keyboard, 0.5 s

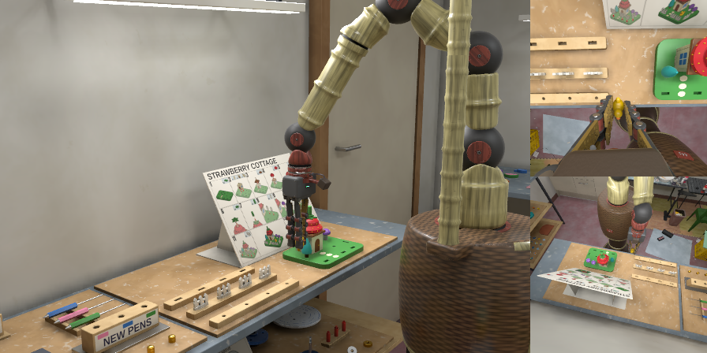R 86 516 1556, -1 100 -1, 61 2 79, 21. Base. Camera 645, 0 21 98, 100 1 0

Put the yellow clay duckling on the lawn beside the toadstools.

> d63 r29 w96 x4
